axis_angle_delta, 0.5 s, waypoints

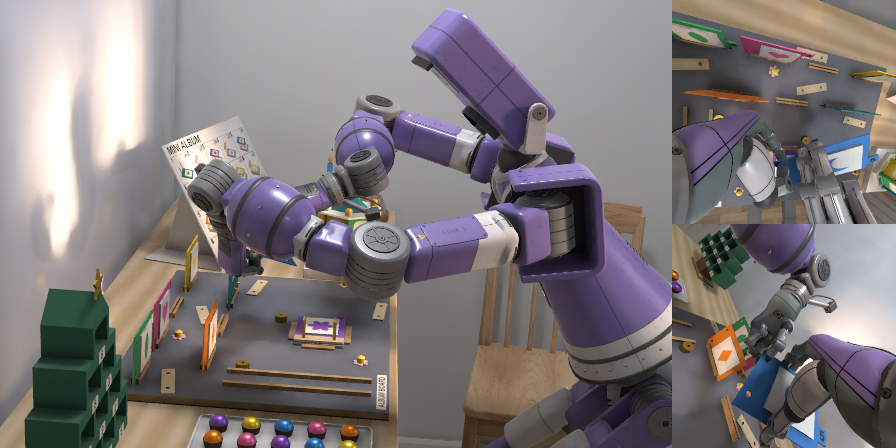R 554 70 189, 53 -8 -84, 71 59 39, 88, tips 14 -6 125, 24 96 125, 7 97 125, -10 41 58. L 552 117 178, -61 -72 -33, -37 -11 92, 0, tips 16 -37 106, 19 -51 108, 6 -45 63, -10 -43 56. Base. Camera 365 1854 763, 4 -96 -28, -100 -5 6

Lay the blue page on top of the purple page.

right position: 0.0 -0.1 0.1; rotation: -0.92 -0.37 -0.12 0.4; gripper: 7.3; thumb: 0.0 0.9 0.2; index: 0.0 -0.6 0.1; middle: 0.0 -0.3 0.0; ring: 0.0 0.1 -0.2
left position: 0.1 0.0 -0.1; rotation: 0.23 -0.94 -0.26 0.8; gripper: 0.9; thumb: 0.1 0.8 0.0; index: -0.1 -1.2 -0.1; middle: 0.0 0.1 0.6; ring: 0.0 0.1 0.5
base: 0.0 0.0 0.0
